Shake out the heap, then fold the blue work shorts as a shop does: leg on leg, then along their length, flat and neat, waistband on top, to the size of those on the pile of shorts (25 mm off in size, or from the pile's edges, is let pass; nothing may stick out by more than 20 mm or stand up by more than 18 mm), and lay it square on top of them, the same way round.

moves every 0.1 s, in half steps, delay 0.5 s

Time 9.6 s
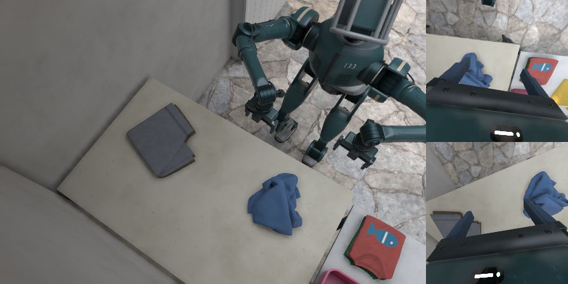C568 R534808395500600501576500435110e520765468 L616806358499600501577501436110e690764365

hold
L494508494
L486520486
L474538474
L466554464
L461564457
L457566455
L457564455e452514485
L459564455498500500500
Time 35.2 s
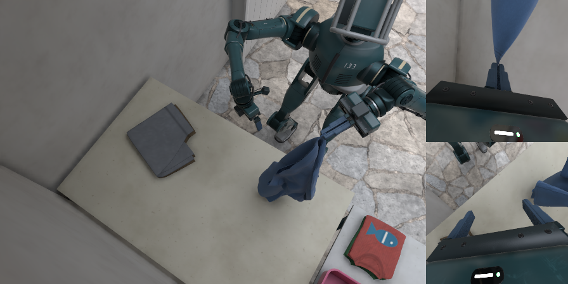C568 R525808400527596492548480415106e511772479 L565711341413528459543500410003e669745374

R490502504496520484500 L512498524498508502500
R490502506496520482500 L510496526498508502500
R490504506498520482500 L510496528498508504500
R490502504498520482500 L512496526500508504500
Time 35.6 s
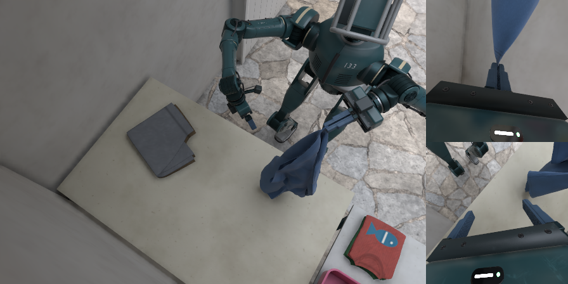C568 R522809402537592485531473409103e508775483 L568710346410526464537500407003e673747373

R492502502498520484500 L512498524500508504500
R494502502498518482497e494508522 L512498526498508502500e518502502
R496502502500514480500 L510498528498512502500
R498502504502508476500 L510496530500516502500
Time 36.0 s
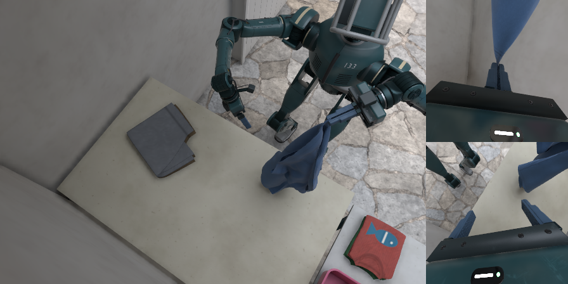C568 R519810403547585477512468406102e506779488 L570710352408523469532499405003e676748372

R498502504504504474500 L508498530500516502500
R496504504504504474500 L508498530500516504500
R498502504504504474500 L508498532500516504500
R498504504504504474497 L508496534500516502500
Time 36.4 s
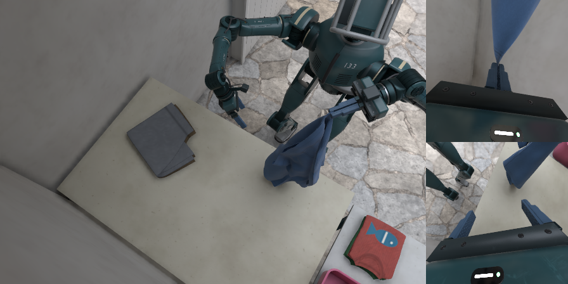C568 R518810403554579470495467406099e505781492 L573710358406521475525499403003e680749372

R498502502504502474500 L506496534500516502500
R498504504504502474500 L504498534500518502500
R498504502504504474500 L504498534500518502500
R498504502504504474500 L504498534500516502500e490516486
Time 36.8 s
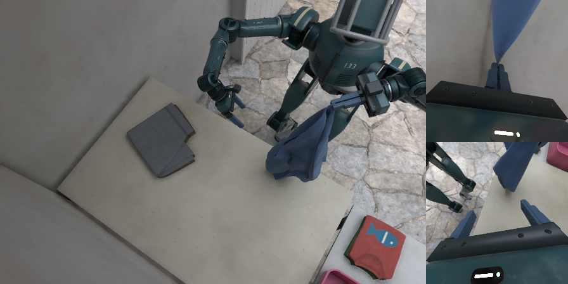C568 R518811404565570470487471405099e504785491 L574709363403520485516500401003e681751371

R498504502504504474500 L504496538500516504500e480524480
R500504502504504474497 L504498536500516502500e472528478
R500506502504504474500 L504498536500516502500e468526480
R498506502504504474500 L502498536500516502500e466526482
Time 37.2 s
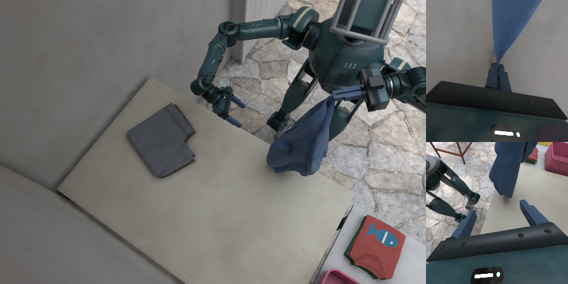C568 R517811405577557470480477405096e504790490 L575709370402519496504500400003e681753369

R498504502504502474500 L502498538500516504500e466522486
R500504502504502474500 L502496538500516504500e466520488
R500504500504504474500 L502496538500516502500e464520488
R500504500504504476497 L502496536502516502500e464518490
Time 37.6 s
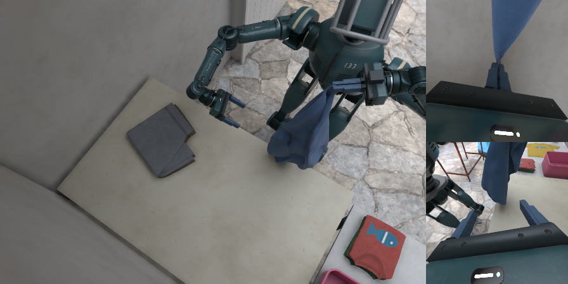C568 R517812405585543470474485405093e504794489 L576709378402517508492499400003e676758365

R500506500504502480500 L502498532502514502500e470518492
R500504500502502484500 L502498522500510502500e478512496
L502498512
hold
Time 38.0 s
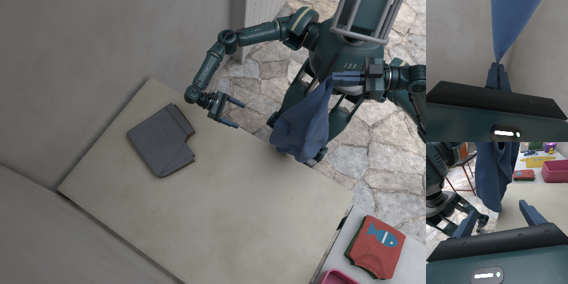C568 R517813405591527469469493405093e504799488 L576708385403516518481499402003e669762362

R502500500500500500500
L500498500
R500500500
hold
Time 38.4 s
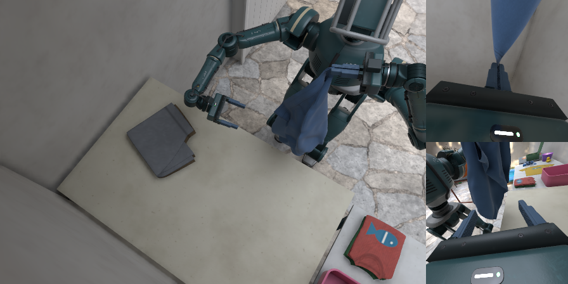C568 R516814405593515467467500406090e504802487 L577708391405515527473499404003e664765361

hold
hold
hold
hold
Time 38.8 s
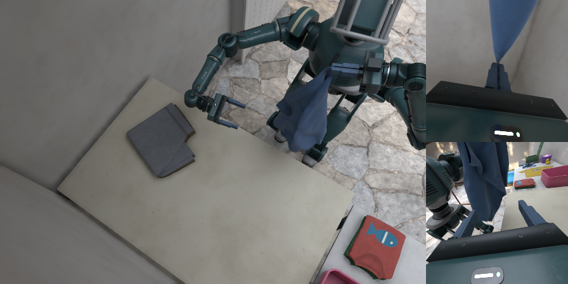C568 R517814405593515467467500406090e504802488 L577708391405515527473499404003e664765361

hold
hold
hold
hold
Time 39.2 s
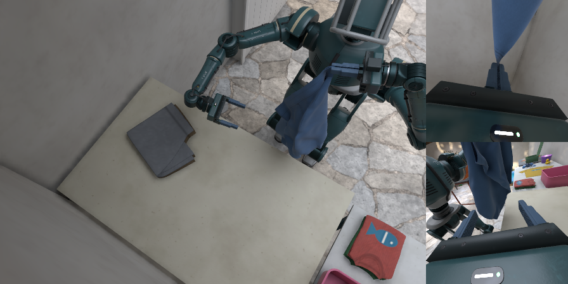C568 R517814405593515467467500406090e504802488 L577708391405515527473499404003e664765361

hold
hold
hold
hold
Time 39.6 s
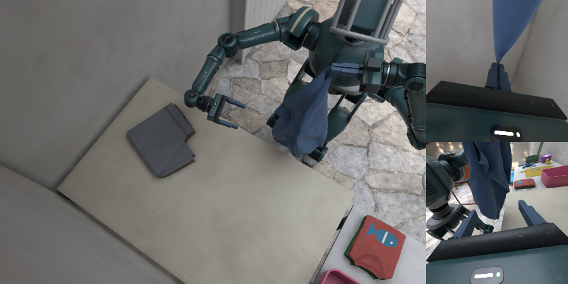C568 R517814405593515467467500406090e504802487 L577708391405515527473499404003e664765361

hold
hold
hold
hold
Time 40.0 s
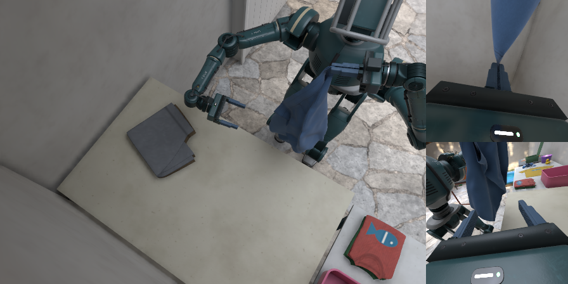C568 R517814405593515467467500406090e504802487 L577708391405515527473499404003e664765361

hold
hold
hold
hold
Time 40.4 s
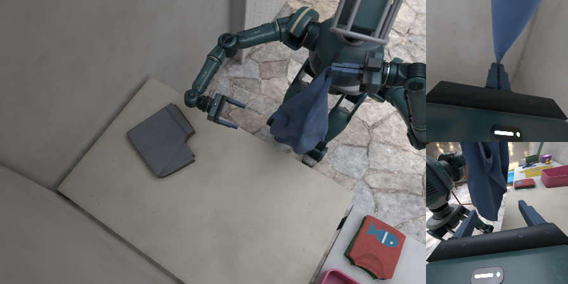C568 R517814405593515467467500406090e504802487 L577708391405515527473499404003e664765361

hold
hold
hold
hold
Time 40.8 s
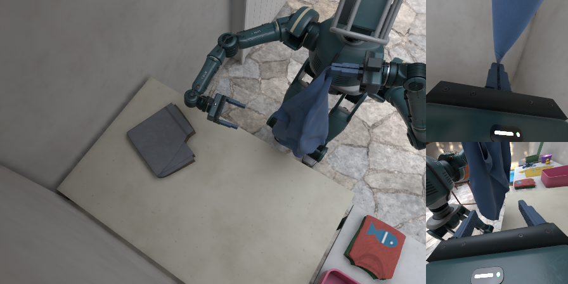C568 R517814405593515467467500406090e504802487 L577708391405515527473499404003e664765361

hold
hold
hold
hold
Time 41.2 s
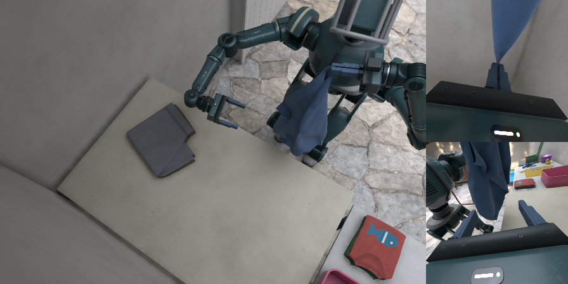C568 R517814405593515467467500406090e504802487 L577708391405515527473499404003e664765361

hold
hold
hold
hold
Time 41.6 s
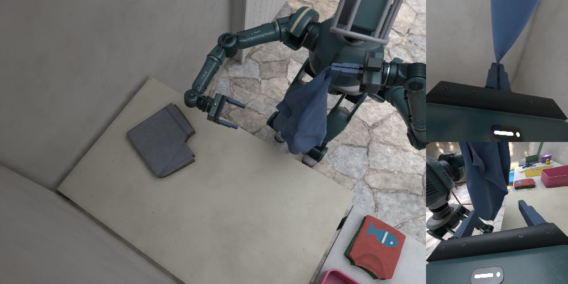C568 R517814405593515467467500406090e504802487 L577708391405515527473499404003e664765361

hold
hold
hold
hold
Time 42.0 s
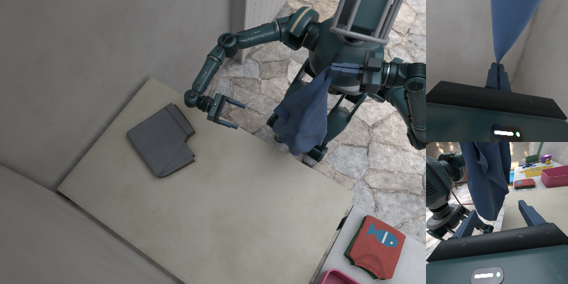C568 R517814405593515467467500406090e504802487 L577708391405515527473499404003e664765361

hold
hold
hold
hold
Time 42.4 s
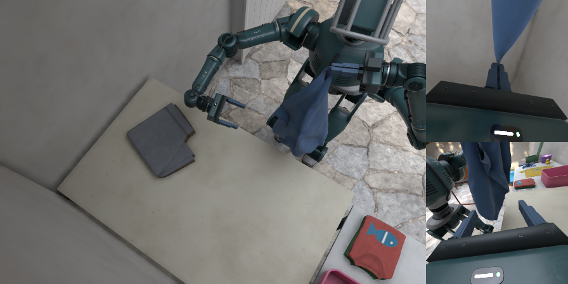C568 R517814405593515467467500406090e504802487 L577708391405515527473499404003e664765361

hold
hold
hold
hold
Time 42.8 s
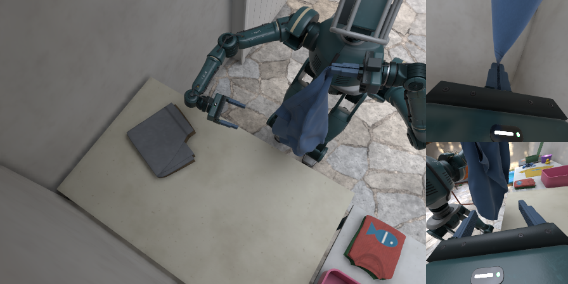C568 R517814405593515467467500406090e504802487 L577708391405515527473499404003e664765361

hold
hold
hold
hold
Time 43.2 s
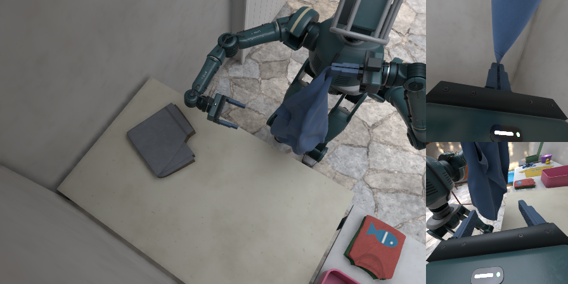C568 R517814405593515467467500406090e504802487 L577708391405515527473499404003e664765361

hold
hold
hold
hold
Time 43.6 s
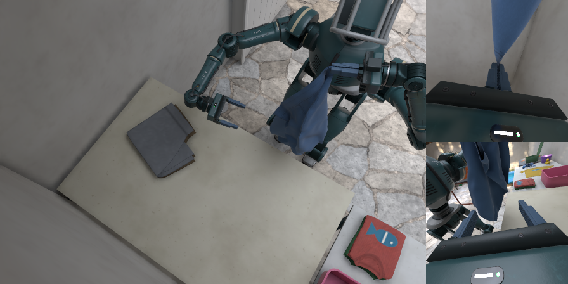C568 R517814405593515467467500406090e504802487 L577708391405515527473499404003e664765361

hold
hold
hold
hold
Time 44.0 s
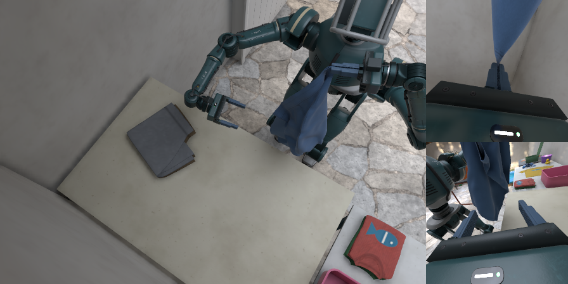C568 R517814405593515467467500406090e504802487 L577708391405515527473499404003e664765361

hold
hold
hold
hold
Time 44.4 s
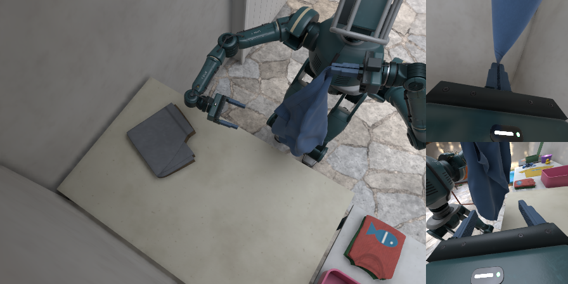C568 R517814405593515467467500406090e504802487 L577708391405515527473499404003e664765361

hold
hold
hold
hold
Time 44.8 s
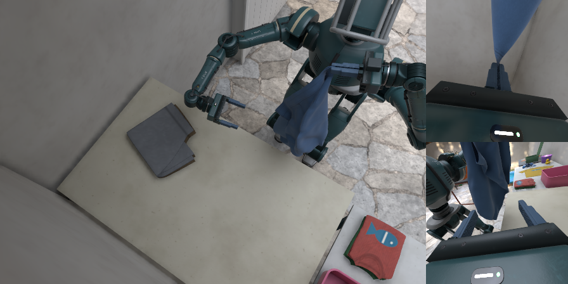C568 R517814405593515467467500406090e504802487 L577708391405515527473499404003e664765361

hold
hold
hold
hold
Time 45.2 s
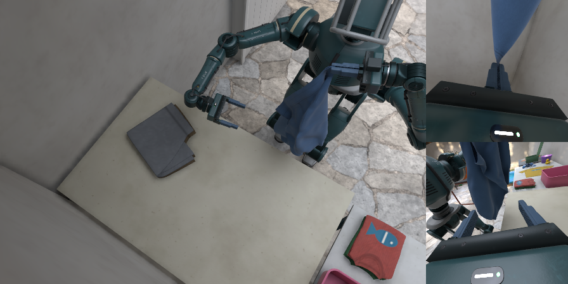C568 R517814405593515467467500406090e504802487 L577708391405515527473499404003e664765361

hold
hold
hold
hold
hold
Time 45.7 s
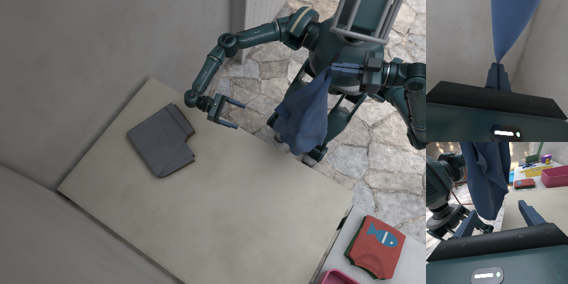C568 R517814405593515467467500406090e504802487 L577708391405515527473499404003e664765361

hold
hold
hold
hold
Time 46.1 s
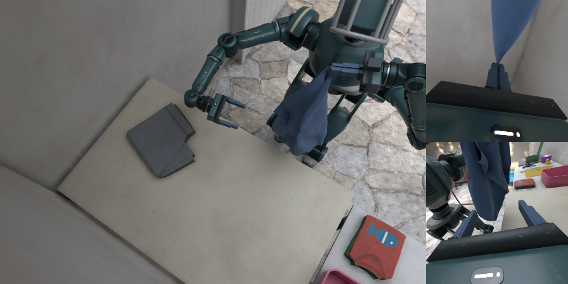C568 R517814405593515467467500406090e504802487 L577708391405515527473499404003e664765361

hold
hold
hold
hold
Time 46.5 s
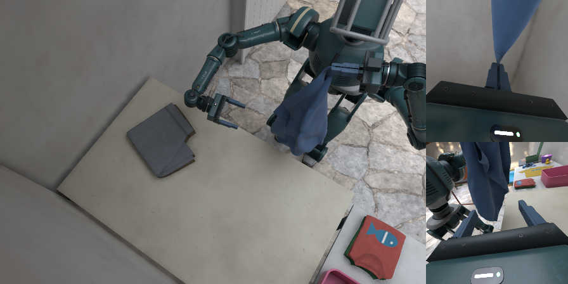C568 R517814405593515467467500406090e504802487 L577708391405515527473499404003e664765361

hold
hold
hold
hold
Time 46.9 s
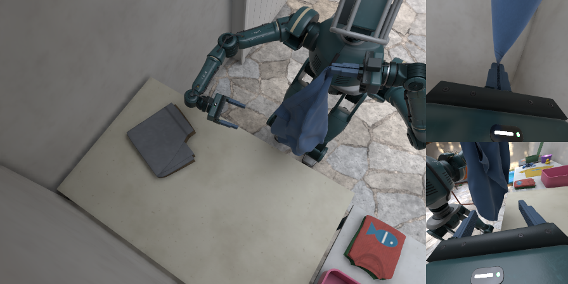C568 R517814405593515467467500406090e504802487 L577708391405515527473499404003e664765361

hold
hold
hold
hold
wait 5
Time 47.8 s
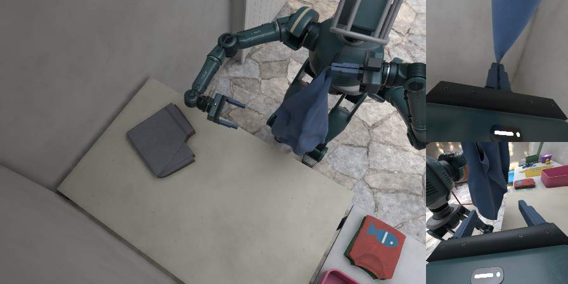C568 R517814405593515467467500406090e504802487 L577708391405515527473499404003e664765361

hold
hold
hold
hold
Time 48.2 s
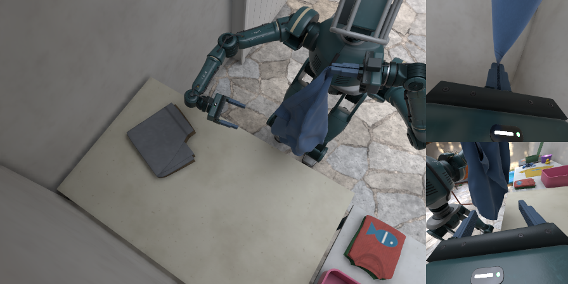C568 R517814405593515467467500406090e504802487 L577708391405515527473499404003e664765361

hold
hold
hold
hold
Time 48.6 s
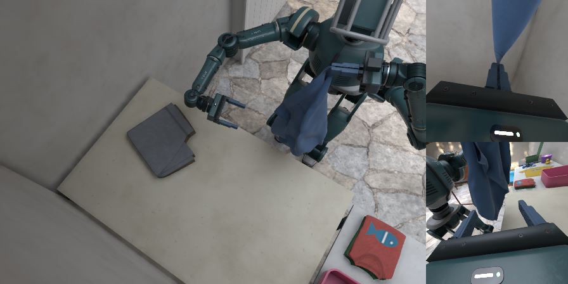C568 R517814405593515467467500406090e504802487 L577708391405515527473499404003e664765361

hold
hold
hold
hold
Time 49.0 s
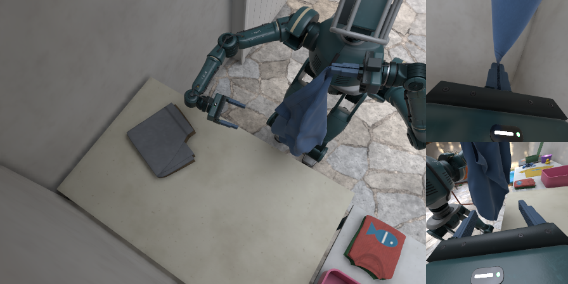C568 R517814405593515467467500406090e504802487 L577708391405515527473499404003e664765361

hold
hold
hold
hold
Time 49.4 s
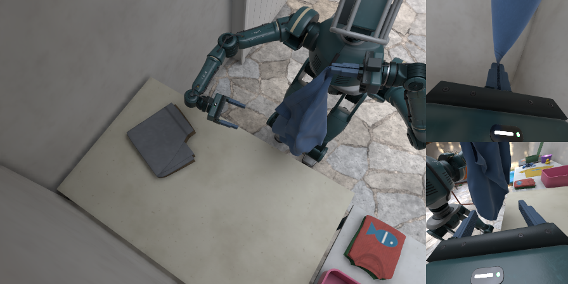C568 R517814405593515467467500406090e504802487 L577708391405515527473499404003e664765361

hold
hold
hold
hold
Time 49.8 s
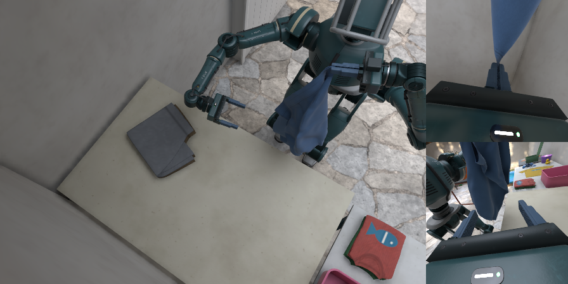C568 R517814405593515467467500406090e504802487 L577708391405515527473499404003e664765361

hold
hold
hold
hold
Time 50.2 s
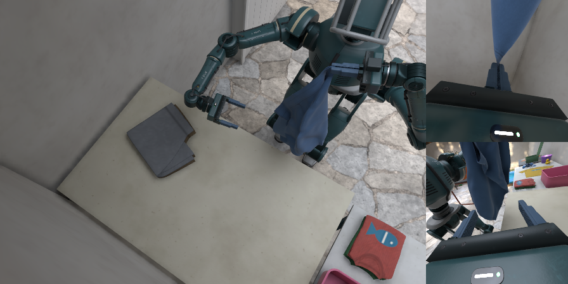C568 R517814405593515467467500406090e504802487 L577708391405515527473499404003e664765361

hold
hold
hold
hold
hold
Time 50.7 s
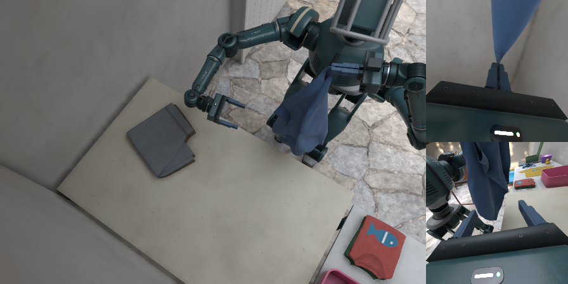C568 R517814405593515467467500406090e504802487 L577708391405515527473499404003e664765361

hold
hold
hold
hold
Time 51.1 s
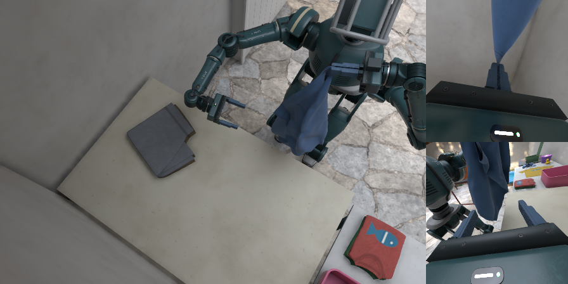C568 R517814405593515467467500406090e504802487 L577708391405515527473499404003e664765361

hold
hold
hold
hold
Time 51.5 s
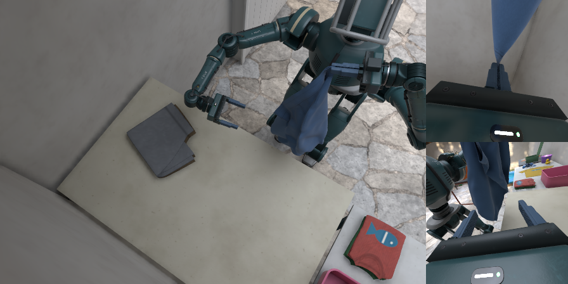C568 R517814405593515467467500406090e504802487 L577708391405515527473499404003e664765361

hold
hold
hold
hold
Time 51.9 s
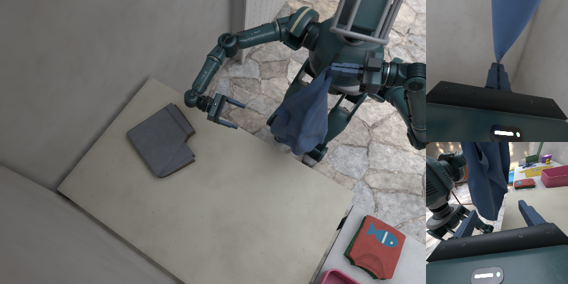C568 R517814405593515467467500406090e504802487 L577708391405515527473499404003e664765361

R506498502498502494500
R514496504494504488497
R520494506490508482500
R526492506486510478497
R528490508484510476500
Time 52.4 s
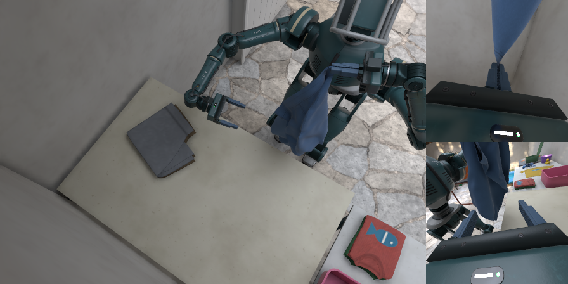C568 R517814405593515467467500406090e504802487 L577708391405515527473499404003e664765361

R528490508484510474500
R528490508484510474500
R528492508484510476495e502522534
R526492508486510476500
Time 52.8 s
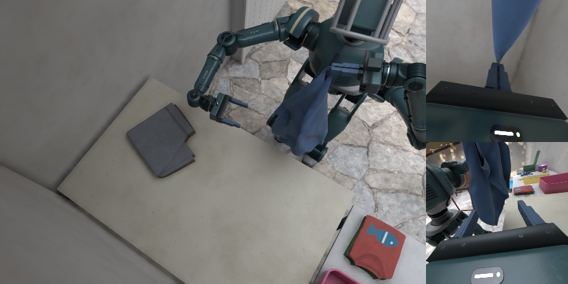C568 R521813406592499461461497408084e503807494 L577708391405515527473499404003e664765361

R526492508486510474500
R528492510484510474500
R526490510484510476495
R526490510484510476500
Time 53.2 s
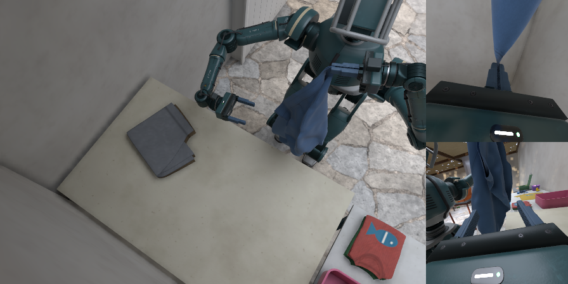C568 R527810408587478456454495412079e504812502 L577708391405515527473499404003e664765361

R526492510484510474500
R526494510484508474500
R524492510484508476496
R520494508488508480500
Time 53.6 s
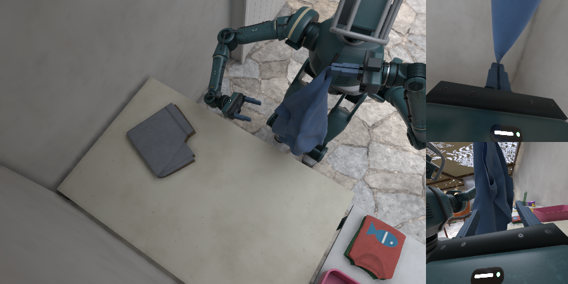C568 R532809410579461453447495415074e505818508 L577708391405515527473499404003e664765361

R514496506492506486500
R508498502496502492500
hold
hold
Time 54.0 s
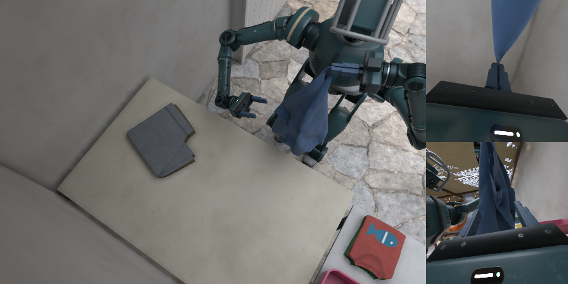C568 R537807412567442454441496420070e508826511 L577708391405515527473499404003e664765361

R500500502
hold
hold
hold
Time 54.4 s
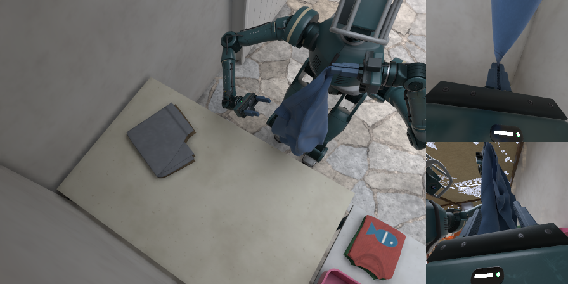C568 R539807413561436454438497421070e509829511 L577708391405515527473499404003e664765361

hold
R506496492498502498496
R514490482496502496488e500502482
R524484472496502494500
R528478466496502492492
R530474466496504490500
R528472468496504490500
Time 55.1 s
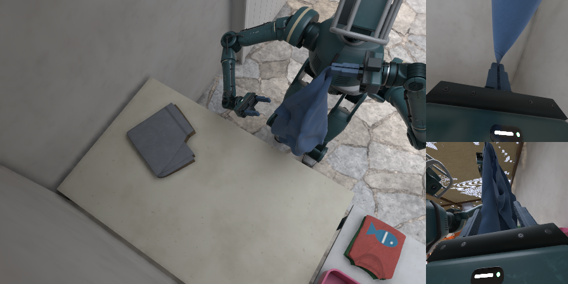C568 R540806412561435454438497422065e509829511 L577708391405515527473499404003e664765361

R530470470
R530468472498502496497
R530464474
R526464478500500500500
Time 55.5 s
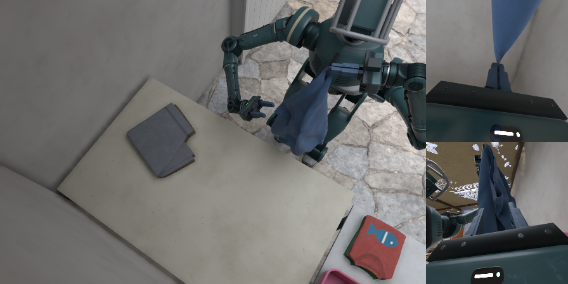C568 R545802406556431455437498423050e510831505 L577708391405515527473499404003e664765361

R520466484
R514474488e496490486
R508488494
hold
